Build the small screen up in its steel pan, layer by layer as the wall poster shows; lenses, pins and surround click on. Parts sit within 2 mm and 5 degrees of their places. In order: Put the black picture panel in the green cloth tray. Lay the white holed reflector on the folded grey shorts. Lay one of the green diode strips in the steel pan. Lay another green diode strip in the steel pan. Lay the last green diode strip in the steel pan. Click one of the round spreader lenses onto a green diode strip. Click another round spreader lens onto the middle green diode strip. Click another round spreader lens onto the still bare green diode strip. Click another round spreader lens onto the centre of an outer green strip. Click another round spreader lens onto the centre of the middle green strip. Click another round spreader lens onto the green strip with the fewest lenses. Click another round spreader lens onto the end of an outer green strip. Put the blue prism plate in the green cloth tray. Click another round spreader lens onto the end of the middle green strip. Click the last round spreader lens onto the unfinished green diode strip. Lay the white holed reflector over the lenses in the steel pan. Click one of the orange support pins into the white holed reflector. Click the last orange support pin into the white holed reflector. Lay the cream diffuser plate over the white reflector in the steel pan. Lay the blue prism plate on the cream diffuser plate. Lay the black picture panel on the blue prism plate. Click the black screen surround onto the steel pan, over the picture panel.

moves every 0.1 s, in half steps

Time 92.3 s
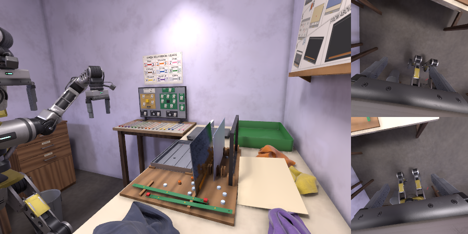C512 R370518376500600500469500405110e306484351 L396538466500600500469500405110e346498516

hold
E507491
E521472
E534453
E537449
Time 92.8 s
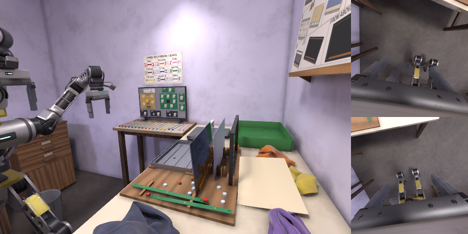C512 R370518376500600500469500405110e306484351 L396538466500600500469500405110e346498516

hold
hold
hold
hold
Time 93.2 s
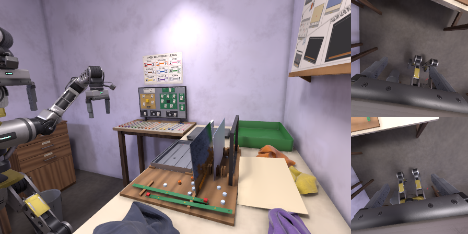C512 R370518376500600500469500405110e306484351 L396538466500600500469500405110e346498516

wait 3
R500498500 L500498500
R500490500e500490500 L500490500e500490500
R500478500e500476500 L500478500e500476500
R500464500e500464500 L500464500e500464500
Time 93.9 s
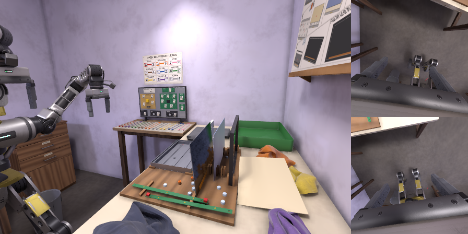C512 R371516376500600500469500405110e306482351 L396536466500600500469500405110e346496516

R500454500e502460502 L500454500e500458498
R500446500e502458504 L500446500e500454496
R500452500e502458502 L500452500e500456498
R500458500e500458500 L500458500e500458500
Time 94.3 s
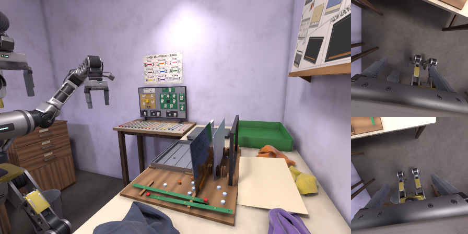C512 R370505376500600500469500405110e306473352 L396525466500600500469500405110e346486515

R500462500e500458500 L500462500e500460500
R500460500e500458500 L500460500e500460500
R500460500e500458500 L500460500e500460500
R500458500e500458500 L500458500e500458500
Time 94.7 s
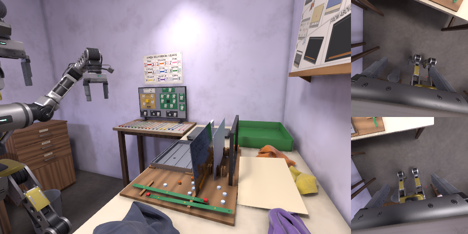C512 R371496376500600500469500405110e306464352 L396517466500600500469500405110e346478515

R500458500e500458500 L500458500e500458500
R500458500e500458500 L500458500e500458500
R500460500e500458498 L500460500e500458500
R500464500e498458498 L500464500e500460502
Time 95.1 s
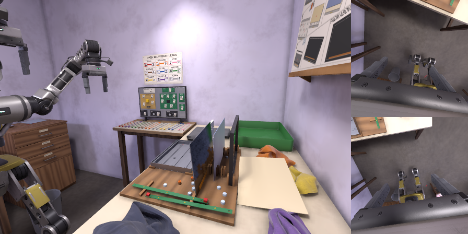C512 R371487376500600500469500405110e306455352 L396508466500600500469500405110e346468515

R500474500e498462496 L500474500e500466504
Re498478496 Le500482504
hold
L500500500
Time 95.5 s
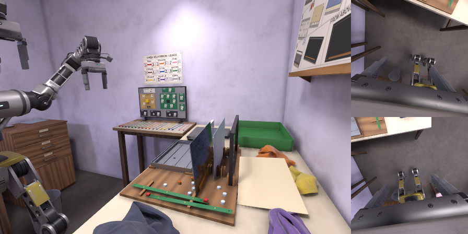C512 R370484376500600500469500405110e306450351 L396505466500600500469500405110e346464516

hold
hold
R491508491e495504480
R483520479e489510457
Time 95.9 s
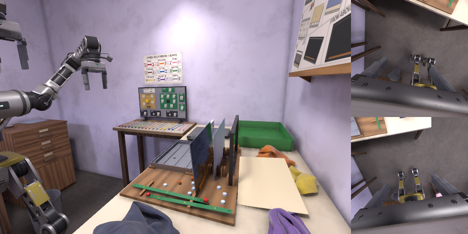C512 R370485375500600500469500405110e305450350 L396505466500600500469500405110e346464516

R471538460500502500500e481520427
R460550444500504500500e472530408
R454560435500504500500e466540400
R450562433500504500500e460546406
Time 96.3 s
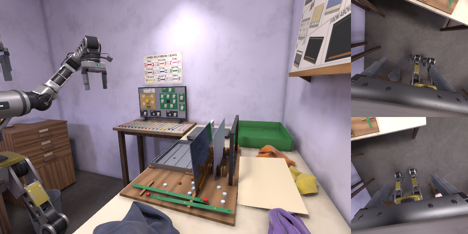C512 R362495364500600500467500406110e300456331 L396504466500600500469500405110e346464516

R450564433500504500500e455546417
R450564433e457556421
R450564433500504502500
R449562431
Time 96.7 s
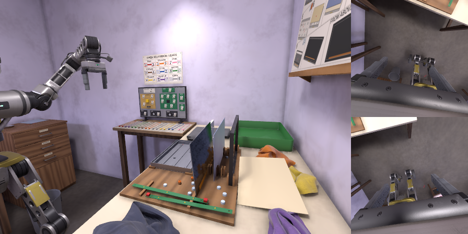C512 R351509350500600500464500407110e290468314 L396504466500600500469500405110e346464516

R450562431500504500500
R450564433500504500500e448580443
R450564433500504502500e447584449
R451564431500504502500
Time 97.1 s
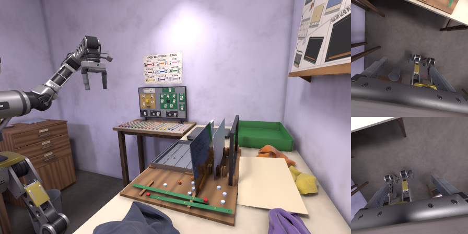C512 R341523335500600500462501408110e278484302 L396504466500600500469500405110e346464516

R452560435
R454556441498504500500
R465544454
R478528469
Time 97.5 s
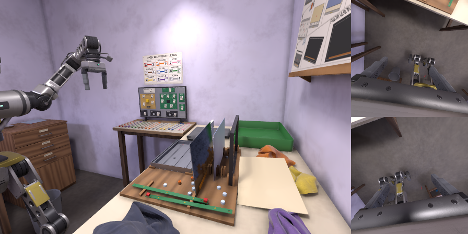C512 R331535323500600500459500409110e267501297 L396504466500600500469500405110e346464516

R491512487
hold
R500500500
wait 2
L500500502
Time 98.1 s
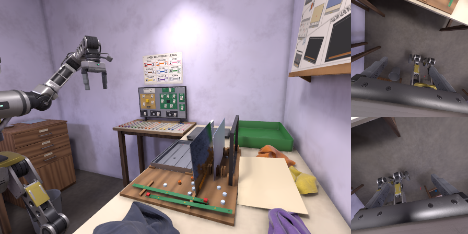C512 R330536321500600500459500409110e266503297 L396504466500600500469500405110e346464516

L501498508500498500500
L499498516500496498500
L500498524498492498500
L498498532498490498500e481504519
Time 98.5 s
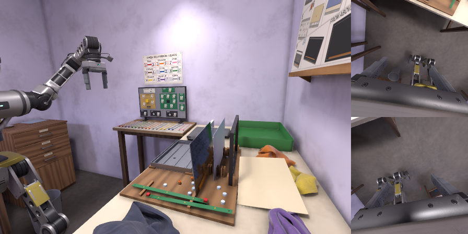C512 R330536321500600500459500409110e266503297 L396504469501600499472500404110e345465518

L497498540498490498500e475504522
L495498546496488498500e472510528
L493502553496486498500e470516532
L491504555496486498500e468518536
